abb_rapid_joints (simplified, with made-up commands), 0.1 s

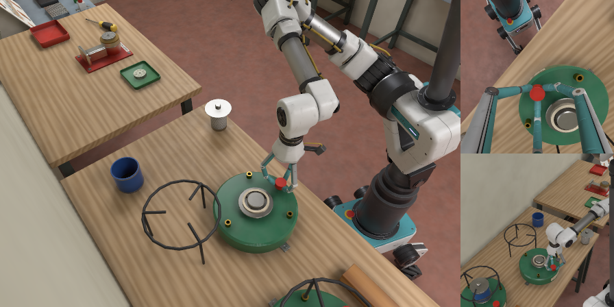R joints 143 29 -107 129 118 -74 58, 479 -24 87, 0 -1 -100, 84 54 -1, 27, tips 0 -18 199, 16 10 199, -19 12 199. Torso joints 156. Base. Camera 802 475 938, -20 -60 -78, -95 32 -1
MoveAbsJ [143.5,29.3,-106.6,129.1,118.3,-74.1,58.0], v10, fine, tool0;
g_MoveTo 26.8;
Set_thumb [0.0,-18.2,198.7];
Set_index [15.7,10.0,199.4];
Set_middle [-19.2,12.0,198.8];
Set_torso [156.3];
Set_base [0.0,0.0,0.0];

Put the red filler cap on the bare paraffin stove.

MoveAbsJ [147.7,27.1,-111.1,128.4,120.9,-70.1,88.2], v200, fine, tool0;
g_MoveTo 11.9;
Set_thumb [0.0,1.6,191.8];
Set_index [-10.5,-6.8,187.5];
Set_middle [7.4,-3.8,187.7];
Set_torso [157.3];
Set_base [0.0,0.1,0.0];
